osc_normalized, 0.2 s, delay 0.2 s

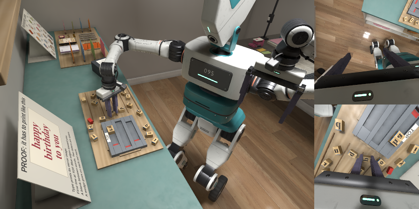R 420 -357 36, 0 0 -100, 100 1 0, 29. L 280 265 335, 0 0 -100, 0 -100 0, 128. Base. Camera 928 330 779, -61 -48 -63, -64 76 5

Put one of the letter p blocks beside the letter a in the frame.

[0.001, 0.002, 0.068, 0.000, 0.000, 0.000, 0.99, 0.000, 0.000, 0.000, 0.000, 0.000, 0.000, -1.00, 0.000, 0.000, 0.000]
